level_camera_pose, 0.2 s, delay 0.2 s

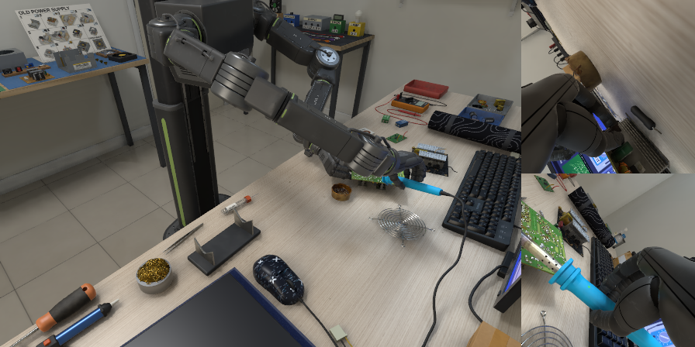R 353 454 618, 47 88 3, 69 -39 62, 16, tips 13 23 104, 18 51 105, 3 51 105, -11 50 103, -23 47 92. L 269 527 752, 93 32 -18, 25 -18 95, 1, tips 13 -29 105, 13 -47 106, 6 -37 56, -9 -35 50, -18 -34 46. Base. Camera 553, 0 57 82, 100 1 0
R588614404547588503569461562016t500500500i500500500m500500500r500500500l500500500 L567632438593532482525482595001t500500500i500500500m500500500r500500500l500500500 B500500500

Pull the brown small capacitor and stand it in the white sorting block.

R588613404547588503569461562001t499514496i499492497m500496498r500498499 L567633438592535482527479594000t500493498i501507498m500500501
